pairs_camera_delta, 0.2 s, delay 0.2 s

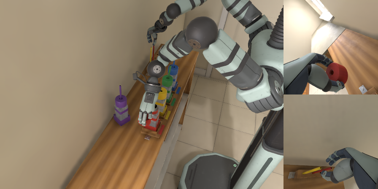R 58 -292 1303, -2 73 68, -48 -60 64, 24, tips 13 21 104, 20 58 106, 6 58 105, -8 34 55. L 12 93 935, -3 73 68, 27 -65 71, 47, tips 13 -7 105, 20 -66 105, 5 -66 105, -8 -34 49. Base. Camera 875, 2 -73 -68

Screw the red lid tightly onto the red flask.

R: position x=+0 y=+0 z=-1 rotation rx=+0.4 ry=-0.1 rz=+0.4 grip=+1 thumb thumb_x=+0 thumb_y=+0 thumb_z=+0 index index_x=+0 index_y=+0 index_z=+0 middle middle_x=+0 middle_y=+1 middle_z=+0 ring ring_x=+0 ring_y=+0 ring_z=+0 | L: position x=+37 y=-70 z=+36 rotation rx=+0.9 ry=-21.8 rz=-20.6 grip=-15 thumb thumb_x=+1 thumb_y=-13 thumb_z=-1 index index_x=-1 index_y=+7 index_z=-1 middle middle_x=+0 middle_y=+7 middle_z=-1 ring ring_x=+0 ring_y=-1 ring_z=-2 | base forward=+0 left=+0 turn_left=+0.0
